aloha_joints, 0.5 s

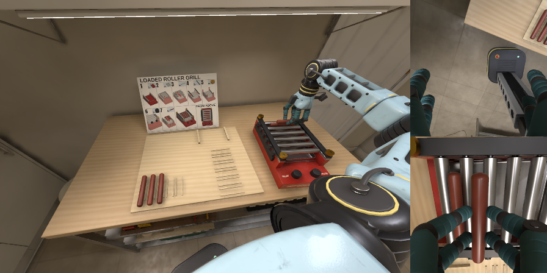R joints 64 94 -60 79 -89 95 10, 367 -617 164, 0 0 -100, -91 42 0, 14, tips 19 -14 131, 19 16 130, -19 15 131, -19 -15 131. L joints 6 126 22 106 134 -103 116, 349 338 388, 0 0 -100, 0 -100 0, 112, tips 19 66 131, 19 -66 131, -19 -66 131, -19 66 131. Torso joints 718. Base. Head -28 46. Camera 123 -39 560, 61 -33 -72, -48 -88 0
[0.112, 2.207, 0.383, 1.843, 2.341, -1.801, 2.029, 1.00, 0.019, 0.066, 0.131, 0.019, -0.066, 0.131, -0.019, -0.066, 0.131, -0.019, 0.066, 0.131, 1.126, 1.643, -1.041, 1.373, -1.559, 1.661, 0.167, 0.12, 0.019, -0.014, 0.131, 0.019, 0.016, 0.130, -0.019, 0.015, 0.131, -0.019, -0.015, 0.131, 0.718, 0.000, 0.000, 0.000, -0.495, 0.799]

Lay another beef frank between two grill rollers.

[0.111, 2.207, 0.383, 1.843, 2.341, -1.801, 2.029, 1.00, 0.019, 0.066, 0.131, 0.019, -0.066, 0.131, -0.019, -0.066, 0.131, -0.019, 0.066, 0.131, 1.091, 1.654, -1.080, 1.390, -1.544, 1.583, 0.146, 0.00, 0.019, -0.006, 0.128, 0.019, 0.004, 0.125, -0.019, 0.002, 0.125, -0.019, -0.002, 0.125, 0.718, 0.000, 0.000, 0.000, -0.494, 0.799]
